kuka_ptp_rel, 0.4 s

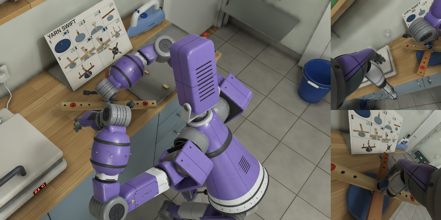R joints 146 2 -106 85 93 -107 141, 518 7 132, 0 0 -100, 42 -91 0, 17, tips 14 25 124, 16 68 125, 7 45 63, -10 44 56. L joints 152 72 -60 120 100 -111 50, 375 280 336, 0 0 -100, -100 0 0, 96, tips 15 12 123, 21 -106 124, 4 -106 125, -13 -107 122. Torso joints 343. Base. Camera -130 843 1465, 25 -55 -80, -86 -50 8

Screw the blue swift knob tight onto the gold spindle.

R: PTP_REL {A1 1.75, A2 4.91, A3 0.15, A4 10.01, A5 -6.60, A6 7.30, A7 -11.33}
R: GRIP(20.7)
R: SET_thumb({thumb_x -3.9, thumb_y -14.3, thumb_z 2.4})
R: SET_index({index_x -1.3, index_y 13.4, index_z 2.4})
L: PTP_REL {A1 0.08, A2 -0.06, A3 0.05, A4 0.02, A5 0.06, A6 -0.08, A7 0.08}
